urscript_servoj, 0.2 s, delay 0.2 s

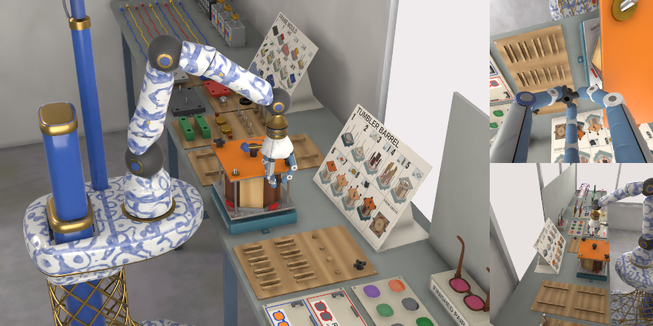R joints 41 8 24 115 -4 56 -64, 414 -125 206, 1 -1 -100, 66 75 0, 24, tips 0 -21 146, 16 10 146, -17 10 146. Torso joints 540. Base. Camera -224 -1748 1349, 27 80 -53, 95 -32 0
servoj([0.7200, 0.1448, 0.4163, 2.0151, -0.0778, 0.9825, -1.1091])
rq_move(213)
set_thumb([0.000, -0.021, 0.146])
set_index([0.016, 0.010, 0.146])
set_middle([-0.017, 0.010, 0.146])
set_torso([0.540])
set_base([0.000, 0.000, 0.0000])

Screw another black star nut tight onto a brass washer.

servoj([0.7063, -0.1748, 0.4225, 2.1585, 0.0764, 1.1433, -1.2085])
rq_move(239)
set_thumb([0.000, 0.001, 0.134])
set_index([-0.008, -0.007, 0.129])
set_middle([0.006, -0.005, 0.130])
set_base([0.000, 0.000, 0.0002])
